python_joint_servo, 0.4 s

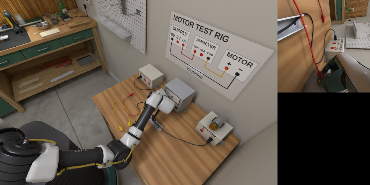R joints 36 32 76 56 -64 -91, 646 -423 49, 62 -29 -73, 41 91 -1, 0, tips 20 37 123, 17 58 125, 7 45 63, -10 43 56, -22 42 51. Torso joints 305. Base. Camera 88 -530 767, 57 30 -76, 43 -90 -3
arm.servo_j([0.627, 0.555, 1.330, 0.977, -1.111, -1.581])
arm.gripper.move(0.000)
arm.move_thumb(0.020, 0.037, 0.123)
arm.move_index(0.017, 0.058, 0.125)
arm.move_middle(0.007, 0.045, 0.063)
arm.move_ring(-0.010, 0.043, 0.056)
arm.move_little(-0.022, 0.042, 0.051)
torso.move(0.305)
base.move(0.000, 0.000, 0.000)

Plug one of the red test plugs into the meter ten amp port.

arm.servo_j([0.597, 0.567, 1.371, 0.975, -1.094, -1.565])
arm.move_thumb(0.020, 0.045, 0.120)
arm.move_index(0.018, 0.050, 0.122)
arm.move_little(-0.022, 0.042, 0.052)
